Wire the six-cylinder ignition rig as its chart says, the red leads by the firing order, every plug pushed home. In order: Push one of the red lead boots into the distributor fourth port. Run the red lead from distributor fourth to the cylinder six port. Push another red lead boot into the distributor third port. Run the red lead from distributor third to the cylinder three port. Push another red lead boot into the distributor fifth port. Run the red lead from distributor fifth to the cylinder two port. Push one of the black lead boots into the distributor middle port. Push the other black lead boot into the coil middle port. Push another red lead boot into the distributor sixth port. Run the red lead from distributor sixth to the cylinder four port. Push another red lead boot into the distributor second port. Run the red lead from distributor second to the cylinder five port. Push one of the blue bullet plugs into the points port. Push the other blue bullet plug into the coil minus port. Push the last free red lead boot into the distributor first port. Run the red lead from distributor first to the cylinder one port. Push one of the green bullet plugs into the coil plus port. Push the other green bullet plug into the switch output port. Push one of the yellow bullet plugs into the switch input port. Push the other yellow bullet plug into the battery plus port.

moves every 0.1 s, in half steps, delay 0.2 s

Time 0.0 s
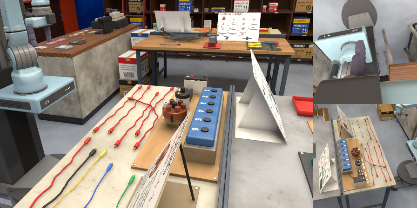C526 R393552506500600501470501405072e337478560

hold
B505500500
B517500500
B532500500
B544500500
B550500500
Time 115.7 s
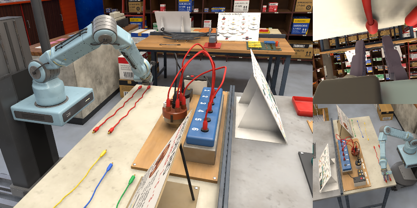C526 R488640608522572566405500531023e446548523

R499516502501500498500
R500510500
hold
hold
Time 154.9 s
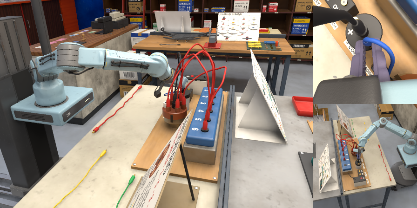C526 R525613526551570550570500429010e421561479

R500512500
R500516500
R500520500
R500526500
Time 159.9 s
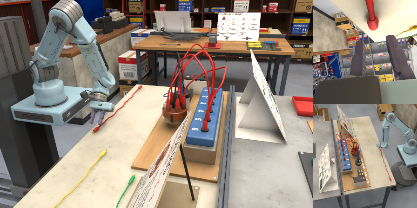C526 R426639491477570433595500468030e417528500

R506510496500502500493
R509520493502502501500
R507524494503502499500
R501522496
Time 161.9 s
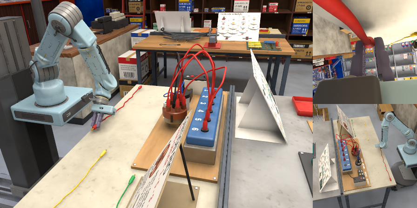C526 R429638491475577441592500461014e410524497

R571434505541532477500e431474485
R579438506540532472500e448492478
R585440506537534469500e457502471
R585440506535534468500
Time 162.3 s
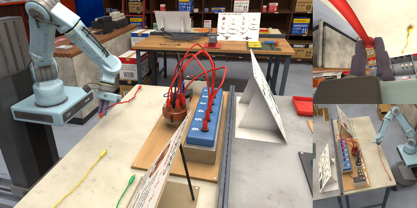C526 R442624492478593470581500441014e395518494

R588438505534532466500
R588440503531532463500
R593444503529532462500
R597448503527532461500e493530467
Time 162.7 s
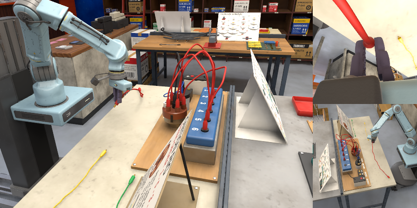C526 R460610493499600498564499423014e389520489

R602456502524532458500e499532468
R600466501523532457500e507528475
R599480503520534454500e514526480
R591498502515532454500
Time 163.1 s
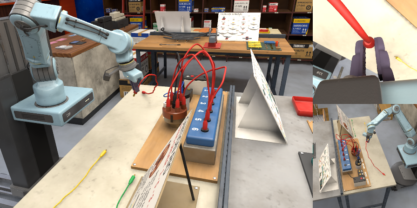C526 R482599494529595513543499410014e389526483

R578516504512530457500
R564532505510526463500
R547536507506518472500
R532536506504512482500
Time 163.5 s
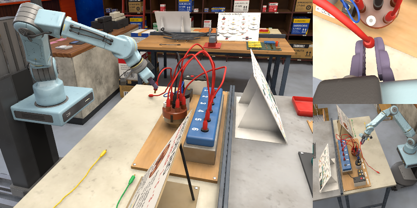C526 R500600494560579512521499402014e395529482

R520530503
R510522502
hold
R500504500
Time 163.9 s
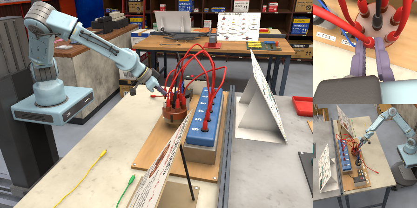C526 R506607495569572510514500401014e400529486

hold
hold
hold
R500504500
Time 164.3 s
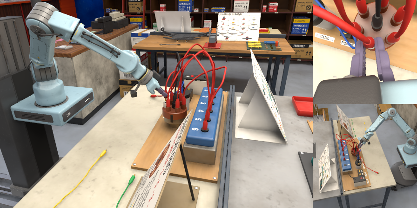C526 R507608495569572509514500401014e401529486

R502508501501500498500
R502514501
R499518502
R499522502
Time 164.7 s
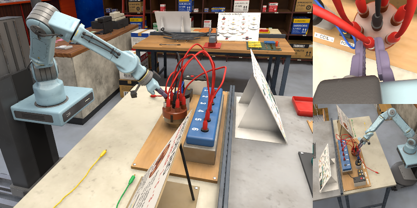C526 R507609495569571510514500401014e402530486

R500528500
R500530500
R500534500
hold
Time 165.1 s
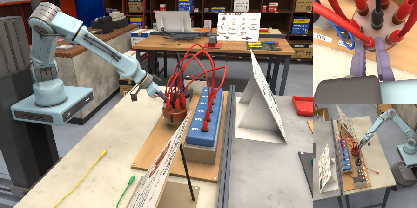C526 R507612495570571509514500401014e404529487

R500522500
R500508500
R500496500
R500494500
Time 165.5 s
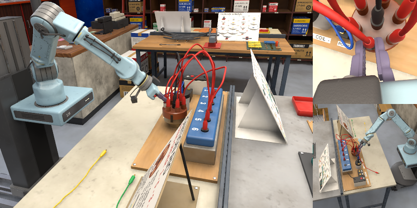C526 R507614495571570509514499401014e404530487

hold
R499492502
hold
R499494502498500499510
R499494502498500499508
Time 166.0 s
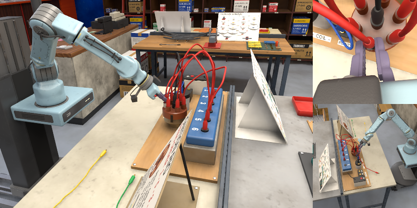C526 R507614495569572510514500401014e404530487

hold
hold
hold
hold
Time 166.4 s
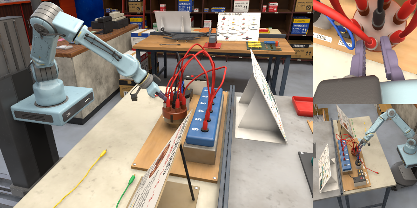C526 R507613495569572509514499401022e404529487

R497498501
R495494502
R484484503
R471472502
R454456498500504506500
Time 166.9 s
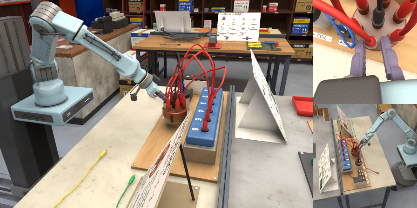C526 R506612495569572509513499401022e403529488

R443448498500510513500
R446452518500516523500e464448540
R460468545499522532500e495448564
R481492574500526539500e533456583
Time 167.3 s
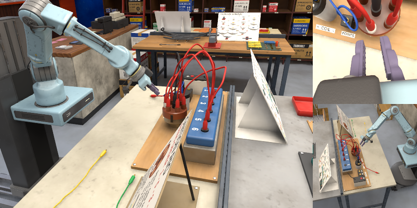C526 R495602496565576505508500400022e392518492

R495510599502526541500
R504522608504526540500
R504526613507528539500
R506532615509528540500
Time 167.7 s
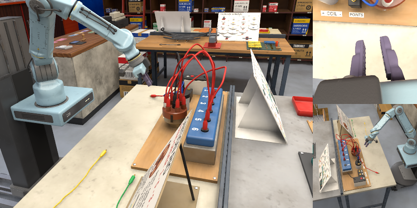C526 R491601513541591496490500401022e403512510

R506534615509526540500e584532544
R506536615510526540500e584542538
R504538613514528537504e582550537
R506540614516528536500e580556537
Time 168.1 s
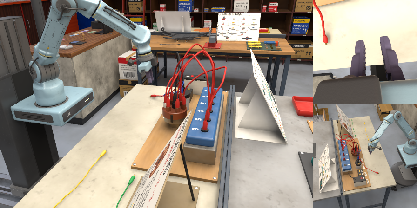C526 R492608538511599497469500405022e420518520

R505542611518526537505e577562533
R505550605521526536500e575570528
R505560596521526534500e569578520
R502566574523526530500
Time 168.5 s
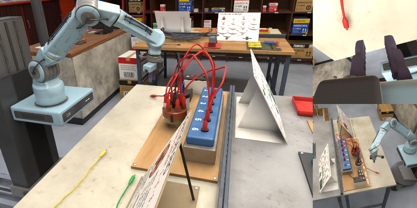C526 R493617563483598510450500414029e437532528

R501568554524524528500
R501564530518518522500
R500554511512512513500
R499536502509508505500
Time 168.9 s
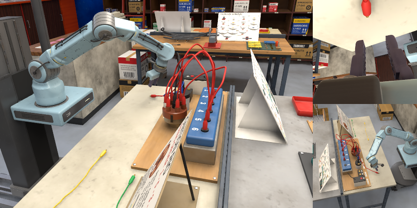C526 R494631578465589529435499424029e449548529

R501524498
R500510500500500500500
hold
hold
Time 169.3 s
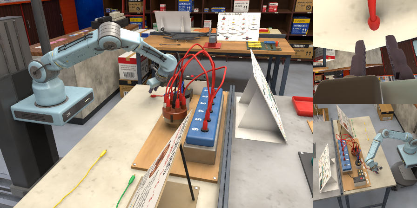C526 R494638578463586535431500428029e450553527

hold
R498510493502500501493
R497518486
R499524485501502503500
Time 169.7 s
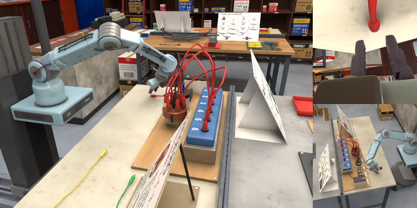C526 R494639578463586536431500428029e450553526

R501522492
R502516494
R501510496
hold
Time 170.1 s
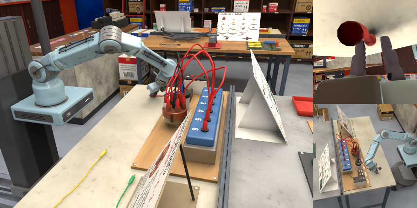C526 R494644576462585536430500428022e451557525

hold
R500498500500500500478
hold
hold
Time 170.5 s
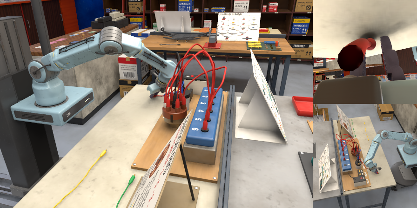C526 R494644575462585536430500428022e451557525

hold
hold
hold
hold
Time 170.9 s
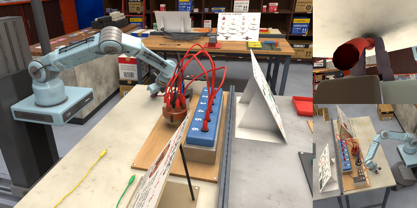C526 R494644575462585536430500428014e451557525

hold
R500490500
R500474500499500497500e491482496
R503444497494500493500e481458499
R505418491489498489500e471436508
R510396485486498486500
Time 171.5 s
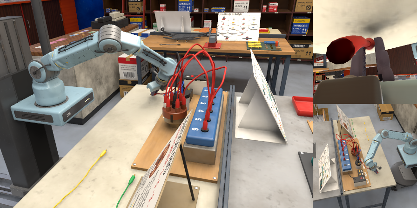C526 R494638575464587535430500428014e449552525

R513384477483498483500
R517380472482498480500
R519378471482498480500
R517380472481496482500e456440520
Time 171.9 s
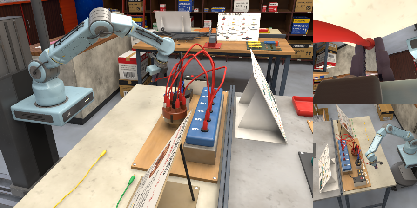C526 R497613570476594523432500427014e440534529

R519380473481496482500
R522382470484498481500
R529390468484498481500
R548416465482498480500
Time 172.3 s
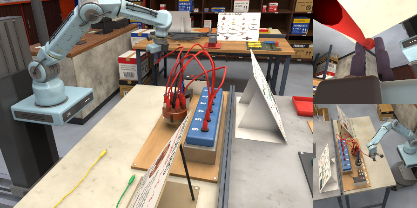C526 R501587564489599510433500425014e430522534

R569444458482498480500
R590470453482498480500
R603488449482498480500
R596498451484498481500
